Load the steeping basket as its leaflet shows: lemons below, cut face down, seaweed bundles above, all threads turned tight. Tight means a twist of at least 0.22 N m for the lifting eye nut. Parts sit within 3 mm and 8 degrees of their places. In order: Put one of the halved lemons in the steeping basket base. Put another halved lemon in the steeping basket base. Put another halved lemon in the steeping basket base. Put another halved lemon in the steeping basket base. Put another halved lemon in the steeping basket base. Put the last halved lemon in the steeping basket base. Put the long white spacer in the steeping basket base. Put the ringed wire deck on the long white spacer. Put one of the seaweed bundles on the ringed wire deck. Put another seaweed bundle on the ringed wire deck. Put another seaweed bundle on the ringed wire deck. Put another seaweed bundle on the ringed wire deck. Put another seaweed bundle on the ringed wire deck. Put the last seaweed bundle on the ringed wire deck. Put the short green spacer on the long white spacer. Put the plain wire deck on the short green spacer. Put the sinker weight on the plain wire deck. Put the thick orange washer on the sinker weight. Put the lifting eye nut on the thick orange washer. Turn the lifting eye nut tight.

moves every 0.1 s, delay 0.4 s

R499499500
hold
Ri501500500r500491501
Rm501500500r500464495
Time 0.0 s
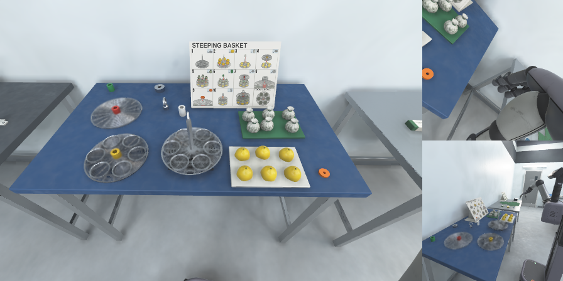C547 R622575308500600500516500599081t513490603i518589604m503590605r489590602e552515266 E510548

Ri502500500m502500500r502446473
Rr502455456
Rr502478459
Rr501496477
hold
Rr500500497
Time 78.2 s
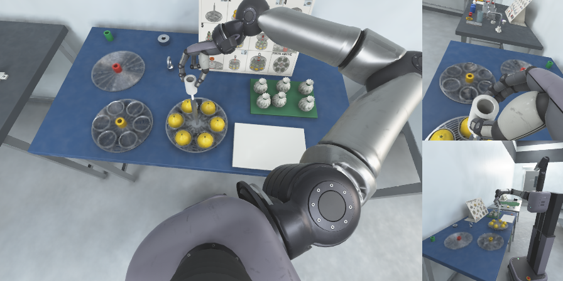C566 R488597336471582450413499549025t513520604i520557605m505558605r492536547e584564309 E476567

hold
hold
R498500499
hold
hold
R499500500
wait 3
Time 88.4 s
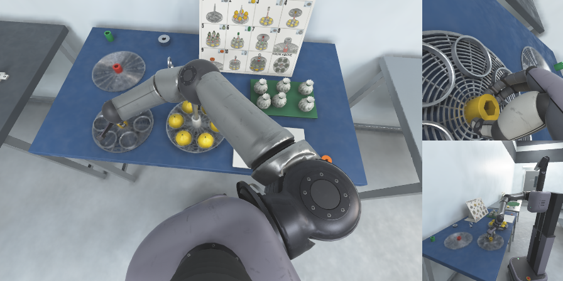C566 R414657336500600500429500570026t513521604i520560605m505558605r492534553e496576315 E476567

R500489499r500500498
R501477499
R504460500500498500500t501524492i498489497r500501498
R509445499500496501500t502527491i498487497m499485494
R515433498500494500500t503530488i498486496m499483493e529456514
R520426498500493500500t503531488i498485496r500501499e535452513
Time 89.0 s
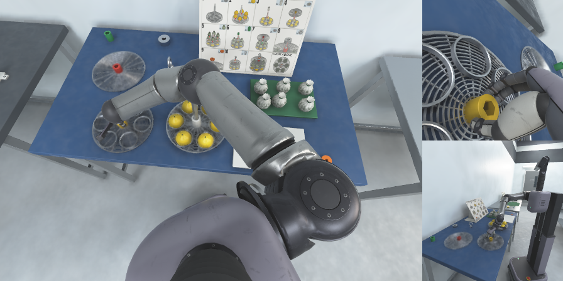C566 R414656335501600500429500570026t513520604i520560605m506558605r492534550e496575315 E476567

R523423498500492500500e538454511
R524422498500491500500r500501499
R524422498500491500500
R525422498500490500500
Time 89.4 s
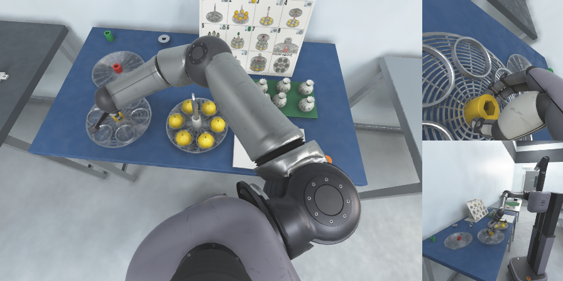C566 R417641336500600500426500567025t513521604i520559605m505558605r492535548e501565318 E476567

R529424498500489500500e544468501
R535428498499487500500
R546437497499483500500
R556448497500479500500
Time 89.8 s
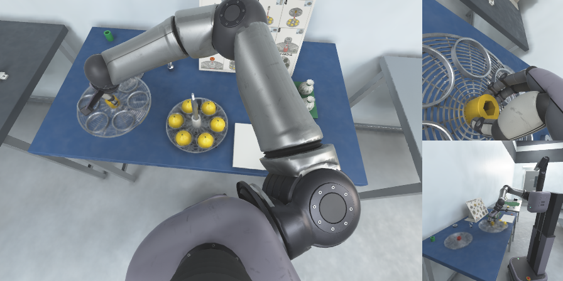C566 R423618336500600500420500561025t513521604i520559605m505558605r492536547e513551321 E476567

R565463497500475500500
R569476497500473500500e574515500
R572488497500472500500e573524497
R572496497499472499500e570529493
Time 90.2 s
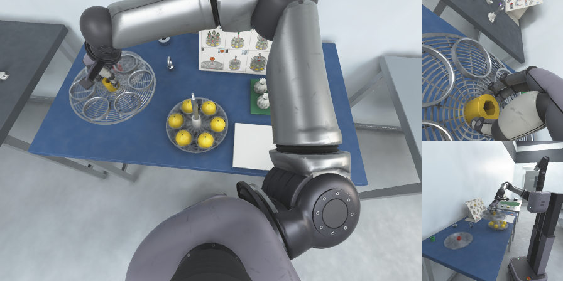C566 R434597336500600500413500549025t513521604i520559605m505558605r492536547e527542321 E476567

R573503497500472499500e566531488
R572509497499472500500
R570515496500473500500
R565520496499475500500
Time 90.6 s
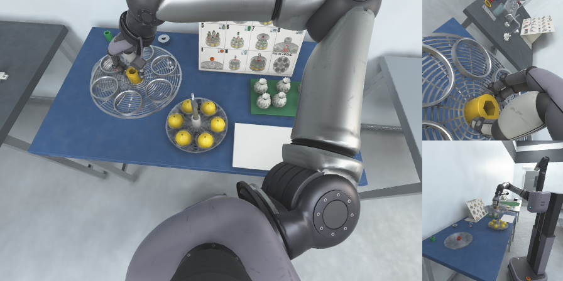C566 R455590335500600500403500523025t513521604i520559605m505558605r492536547e549544322 E476567

R550523497500480500500
R533524498499487500500
R517518498500492499500
hold
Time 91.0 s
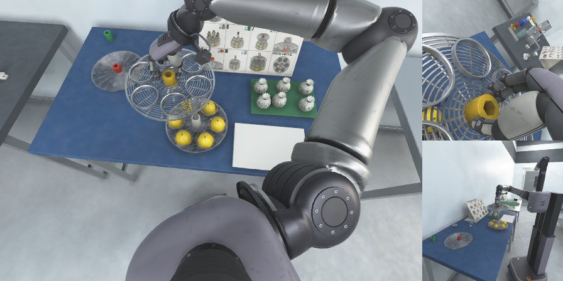C566 R477593335500600500400500495025t513521604i520559605m505558605r492536547e568553318 E476567

hold
R500500499500500500500
hold
hold
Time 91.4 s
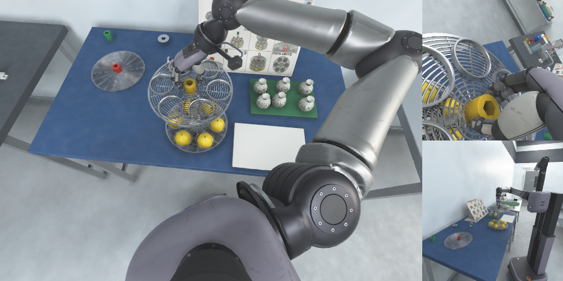C566 R487600335500600500402500480025t513521604i520559605m505558605r492536547e577559314 E476567

R499503498498500500500
R499508498497500500500
R499512498
R499514498
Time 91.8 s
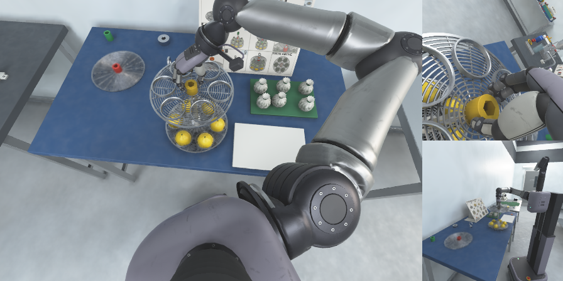C566 R488601335500600500402500480025t513521604i520559605m505558605r492536547e578560314 E476567

R499516498
R500519498t502530487i497485495r500501500
R500519498
R500519498
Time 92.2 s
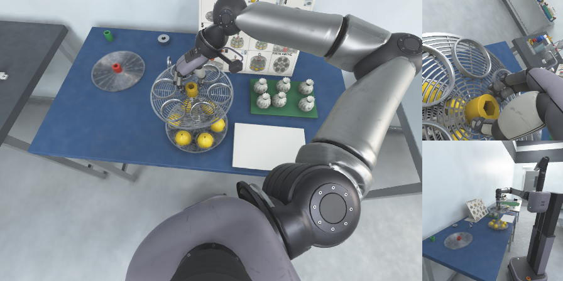C566 R488604335500600497402499480025t513521604i520559605m505558605r492536547e577560314 E476567

R499518499
R499518499
R499516499497500500500
R499515499494500499500e494509505
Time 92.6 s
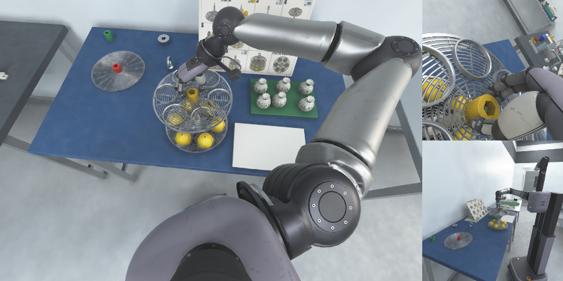C566 R488610335500600497402499480025t513521604i520559605m505558605r492537547e577562314 E476567

R499512500489500498500
R499508502486500497500
R499506502483500496500
R499505502482500496500
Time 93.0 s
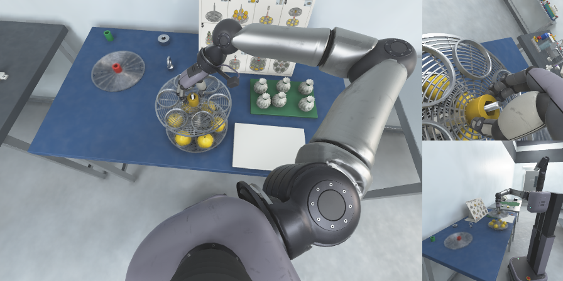C566 R488616335500600496402499480025t513521604i519559605m505558605r492537547e577563315 E476567

R499505502482500496500
R499505502482500496500
R499506503481500496500
R499506503481500496500
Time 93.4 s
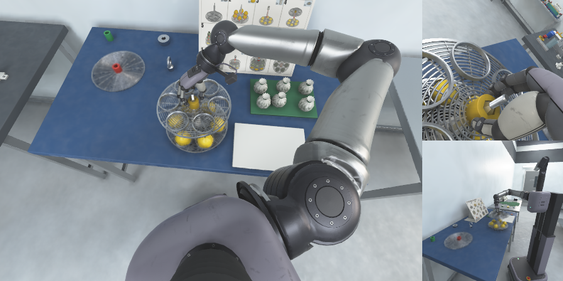C566 R488620335504598479402500480025t512521604i519559605m504558605r492537547e573566318 E476567

R499507503481500496500
R499507503482500496500
R499512502484500497500
R499517502487500497500t501530488
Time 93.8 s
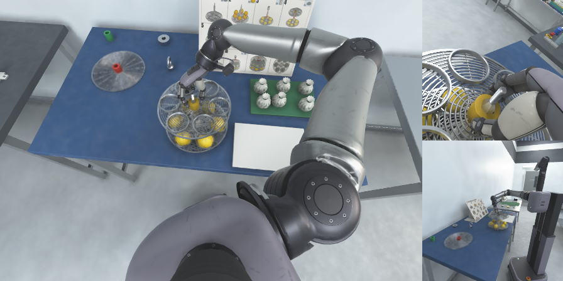C566 R488621335508591460402500479025t513521604i519559605m504558605r492537547e567568321 E476567

R499524501491500498500
R499530501
R499531501
R499529501
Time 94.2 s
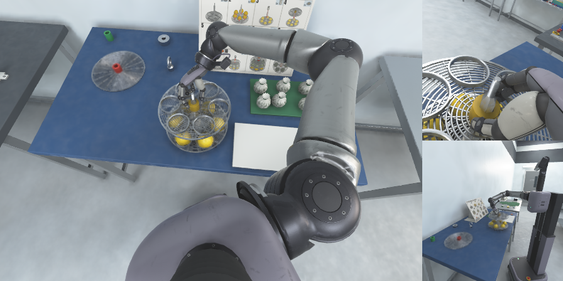C566 R487623336511584446402499479025t513521604i520559605m504558605r492537547e563570323 E476567

R499524501
R500520501e496513500
R500513501e499510499
Re500506499
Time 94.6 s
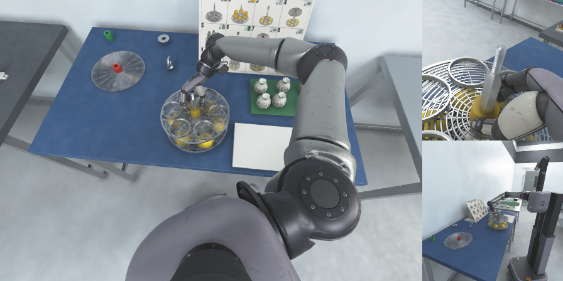C566 R487632335512580441402499479025t513521604i519559605m504558605r492537547e559574324 E476567

hold
hold
hold
R500502500t500524492i498489497m500486495
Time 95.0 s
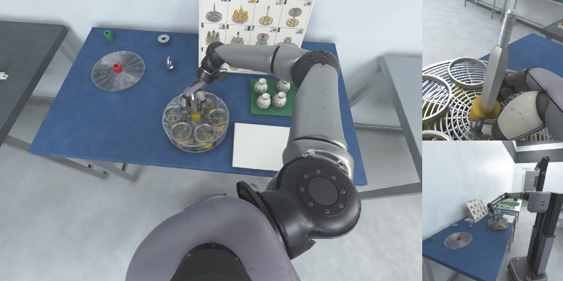C566 R487638336512580441402499479025t513521604i519559605m504558605r492537547e557578325 E476567

Rt500508498i499496499m501495499
Rt500499500i500501500m500501500
Rt500498500i500502500m500502500
Rt500497500i500503500m500503500
Rt500496500i500504500m500504500
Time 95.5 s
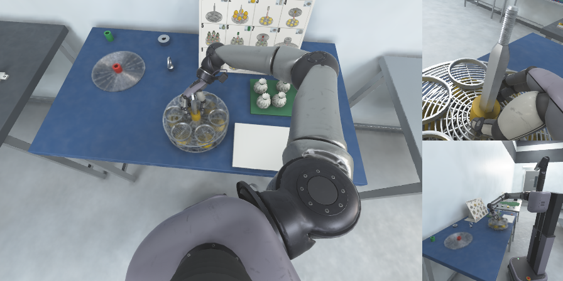C566 R487639336512580442402499480025t513521604i519559605m504558605r492537547e557578325 E476567

Rt500492500i500508500m500508500r500498503
R499499499t500494500i500507500m501506500r500497505
Ri500503500m501503500r500498505
Rt500499500i500498500r500499505
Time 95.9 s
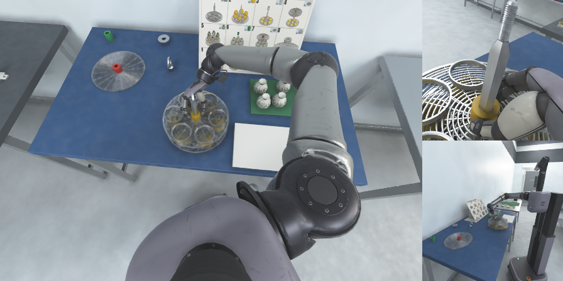C566 R488639336512580441402499480031t513518604i520562605m504561605r492537547e557579324 E476567

Rr500500504
Ri500498500
hold
hold
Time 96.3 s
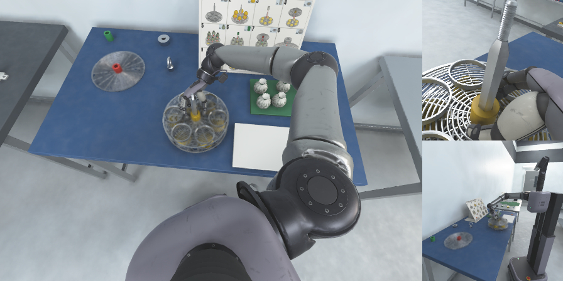C566 R488639336512580441402500480044t513512604i520569605m505568605r492534551e557579324 E476567

hold
hold
R499499499
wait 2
R498492504
R497483511
R498473519501499500500
R503467525502498501500t500496500i500504500m500504500
R519472525506494503500t500488500i500513500m500512500
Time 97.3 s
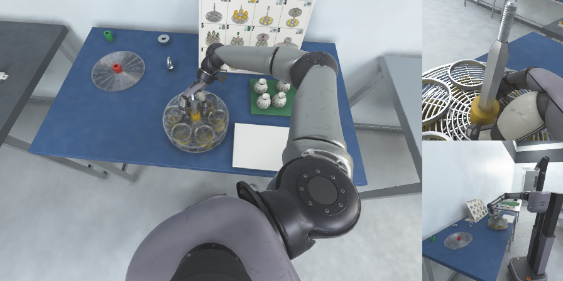C566 R487639336512580441402500480043t513512604i520567605m505567605r492534555e557578324 E476567

R538482523510490505500t500487500i500513500m500513500
R555494518514486507500
R564502515516484508500
R568506513517483509500
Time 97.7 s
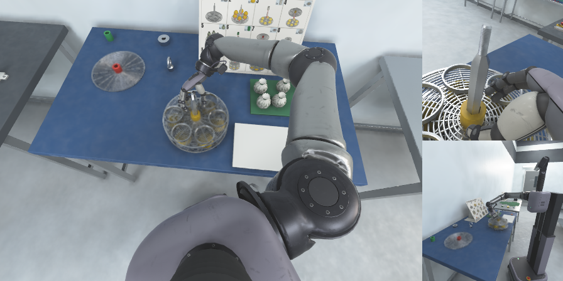C566 R487633340512581442402499479044t513511604i520567605m505568605r492534555e555576325 E476567

R569508512517483509500e536501483
R570509512517483508500e536503480
R571509512517483508500e534501479
R572509511517483508500e531501480
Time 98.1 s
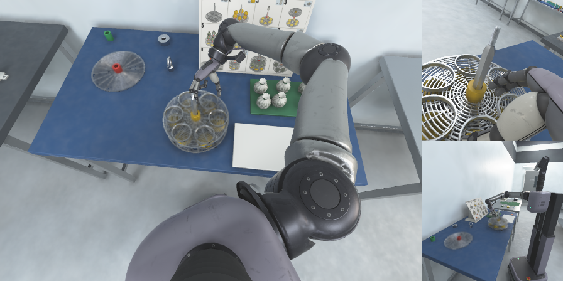C566 R501630348513588454406496467069t513499604i520580605m505580605r492534555e561573323 E476567

R571509511517483508500
R568509511516483508500
R564509510515484507500
R553507509513487506500
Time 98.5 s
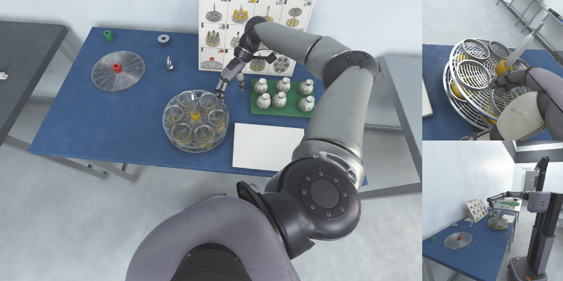C566 R522633353510596473413495450070t513498604i520580605m505580605r492534555e572573318 E476567

R541505506510490505500
R526503504
hold
R505500500502498500500
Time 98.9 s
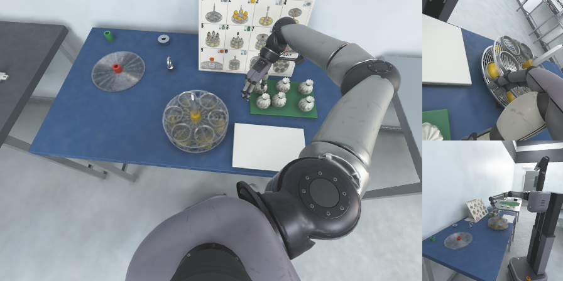C566 R545636358503600493425498434070t513498604i520580605m505580605r492534555e581573311 E476567

R500500499501499500500
R499499499
hold
R499500500
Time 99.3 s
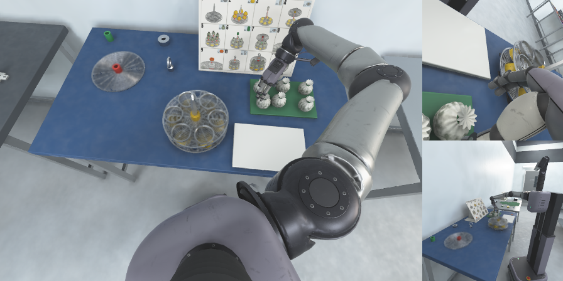C566 R553638360500600499430500429070t513498604i520580605m505580605r492534555e583573310 E476567

R499508500
R499517500
R500527500
R500532501
R500533500
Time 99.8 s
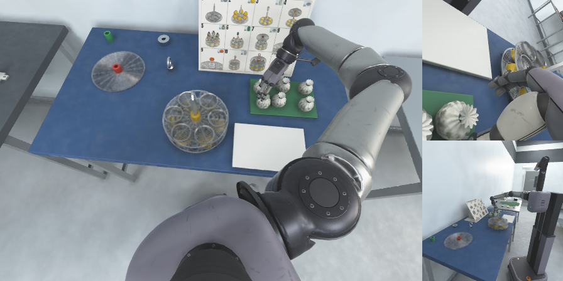C566 R554638360500600500430500428070t513498604i520580605m505580605r492534555e583573310 E476567

R499529500t500505500i500496500m500496500
R499521499t500506500m500495500
R499513499t500506500i500496500
Rt500506500i500496500m500495500
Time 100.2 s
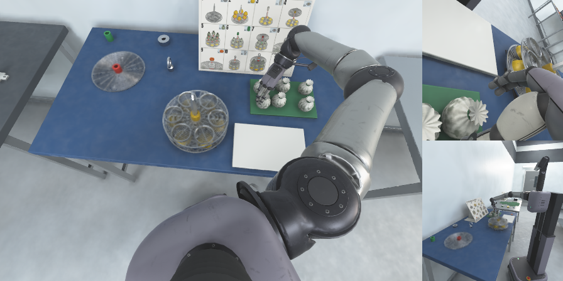C566 R554644360500600500430500428070t513498604i520580605m505580605r492534555e581575311 E476567

Rt500506500i500496500m500495500
Rt500505500i500496500m500495500
Rt500505500i500496500m500495500
Rt500505500i500495500m500495500
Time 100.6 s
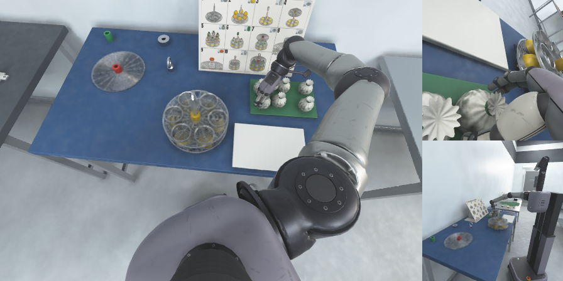C566 R554652360500600500430500428061t513503604i520576605m505576605r492534555e579578313 E476567

Rt499500500m500500499
Ri501500500m500499500
Rt500505500i500499500m500498500
Rt501511500i500497500m500495500r500500498
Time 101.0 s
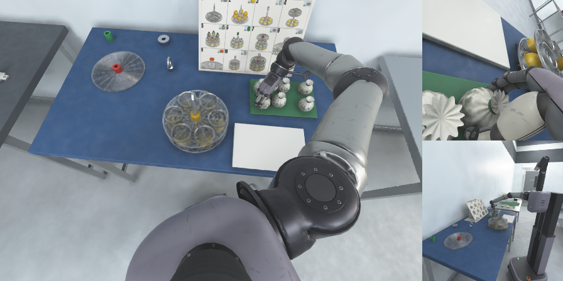C566 R554653360500600500430500428050t513508604i520571605m505571605r492534555e578578313 E476567

Rt501513499i499495500m500494499
R499498499r500500497
R500490499t501511499i499493500m500493499
R499480497t501511499r500500498
R496471485r500500498
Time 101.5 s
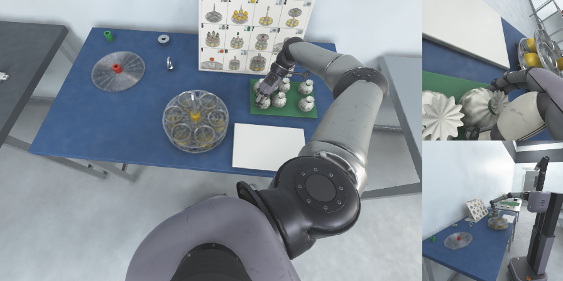C566 R553653360500600500430500428048t512509605i520570605m505570606r492534555e578578313 E476567

R492467470r500500498
R486470453
R481474441i500495499r500500498
R472477436
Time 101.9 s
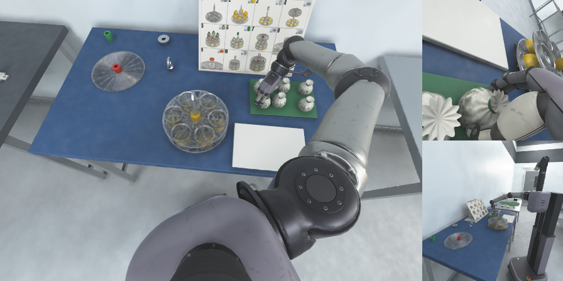C566 R554651360500600500430500428045t513511605i520569606m505569605r492534552e579578313 E476567

R464479437
R454479442r500501498
R447478447
R442478452499501500500t500512498i500494499m500493498
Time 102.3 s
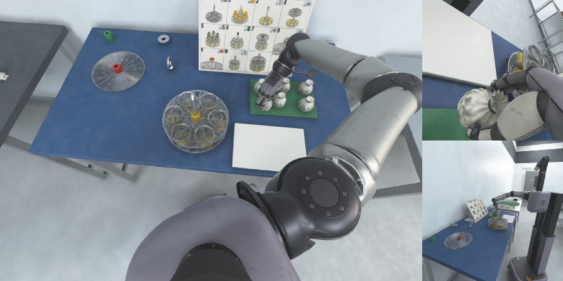C566 R551642349500600501430501428044t513512605i520568606m505568605r492534550e589573304 E476567

R439478456
R436479463m500493499r500501499
R432479470e480499528
R429480481
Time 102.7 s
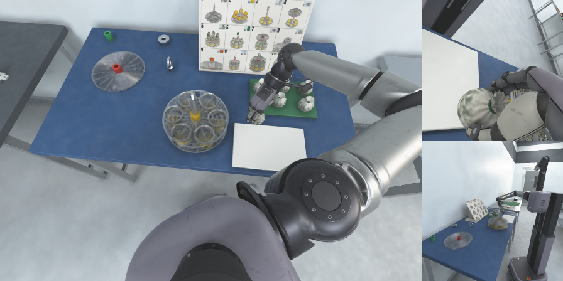C566 R537635329500600501430501428043t513512605i520567605m505568605r492535547e596572294 E476567

R428483490
R435491496
R446502499
R464514500
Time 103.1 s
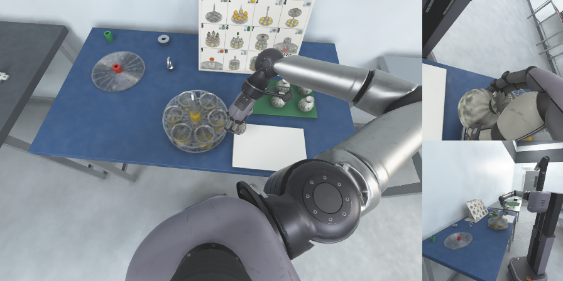C566 R520629319501600501430501429042t513513604i520566605m506567605r492536547e594571298 E476567

R480522500
R492519499
hold
hold
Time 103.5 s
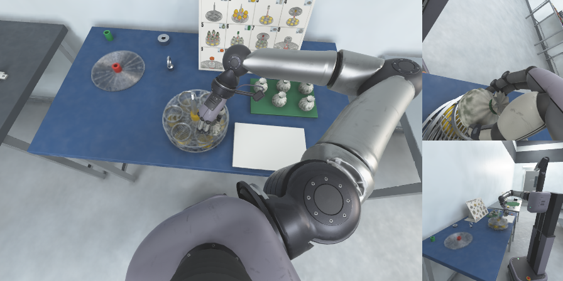C566 R501625317501600500430501429041t513513604i520566605m506567605r492536546e583569311 E476567

hold
hold
hold
R500505501
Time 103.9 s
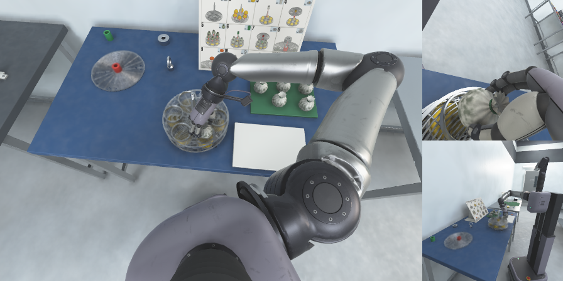C566 R496630317501600500430500429041t513513604i520566605m506566605r492536546e578570314 E476567

R500511502
R500515502e499512499
R500515501t501509499i500496500m499496499e501513499
R500511500t500503500i500499500m500498500
Rt500499500i500501500m500501500
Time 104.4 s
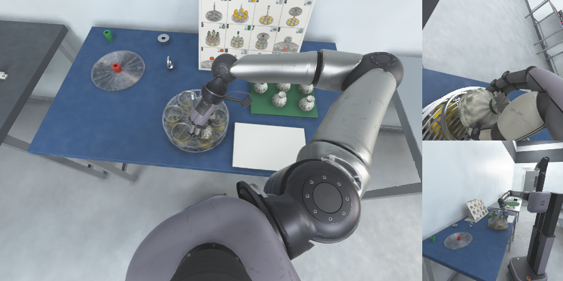C566 R496631317500600500430500429041t513513604i520566605m506566605r492536546e578570314 E476567

Rt500498500i500502500m500502500
R499500499t500497500i500503500m500504500
Rt500496500i500504500m500504500
Rt500492500i500507500m500507500r500499504
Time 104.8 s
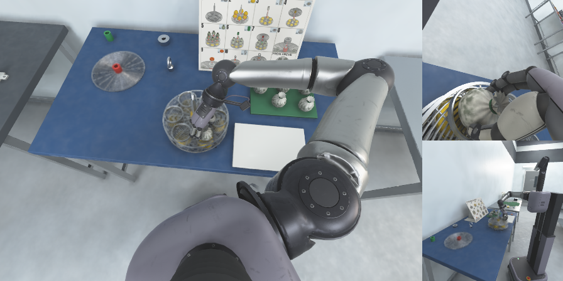C566 R496636317501600500430500429041t513513604i520567605m505567605r492536546e578574314 E476567

Rt500494500m500505500r500499505
Rr500499506
Rr500499505
Rr500499504
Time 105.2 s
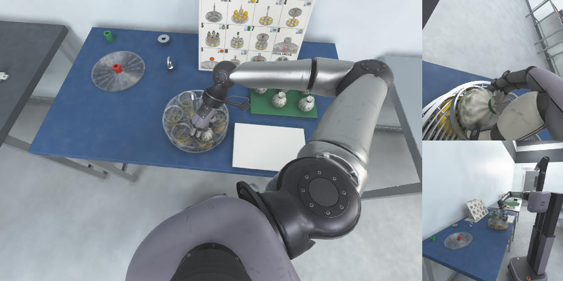C566 R496637317500600500430500429050t512509604i520570605m505571605r492536546e578574314 E476567

hold
hold
R499489499r500500501
R500478500
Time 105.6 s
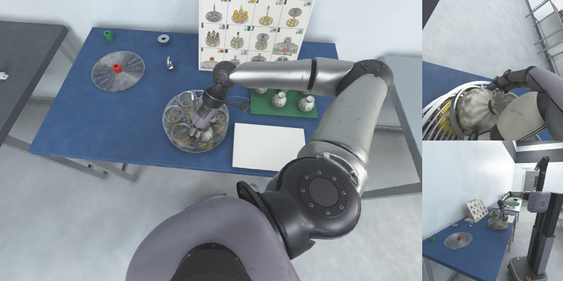C566 R496637317500600500430500429059t512504604i520575605m505575605r492535552e578574314 E476567

R507465504
R517459510500502500500t500496500i500504500m500504500
R533460519500503500500t500495500i500505500m500505500
R547466527500505500500
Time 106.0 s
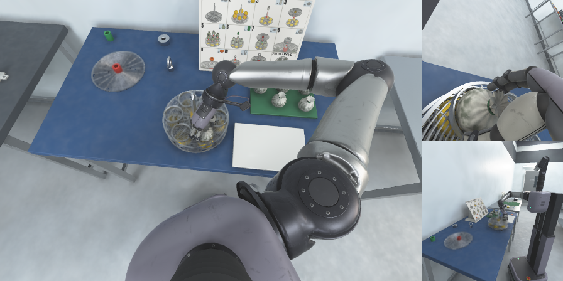C566 R496636317500600500430500429059t512503604i520575605m505575605r492534555e578574314 E476567

R557474533500506500500
R563481536500506500500
R565488537500506500500
R566493538500506500500
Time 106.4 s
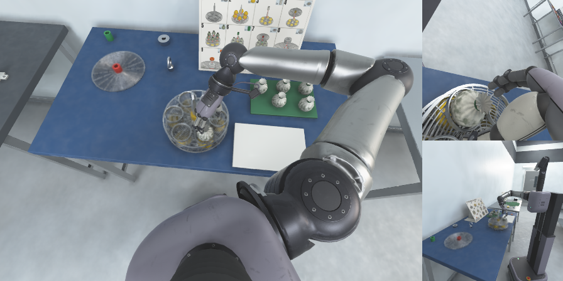C566 R502624321500600500428500430067t512500604i520579605m505579605r492534555e582571311 E476567

R567498538500507499500
R567502539500507499500
R566507538500507499500
R565513538500506499500
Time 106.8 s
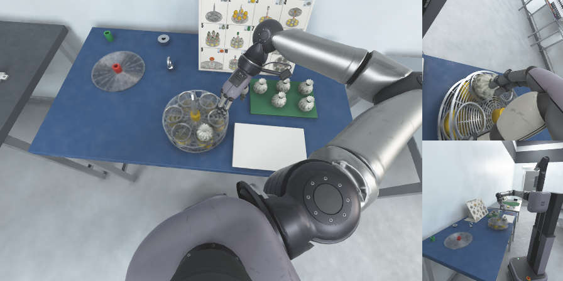C566 R520619332500600500424500435069t512498604i520580605m505580605r492534555e590569303 E476567

R563522537500506499500
R561529535500506499500
R557535533501505499500
R551539529501505499500
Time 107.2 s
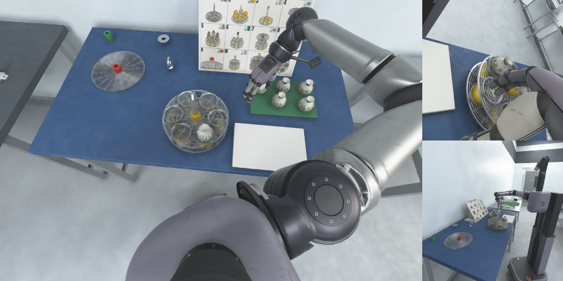C566 R541619345499600500419499441069t512498604i520580605m505580605r492534555e594570298 E476567

R541536524501504499500e484510519
R531530518e484511518
R519519511
hold
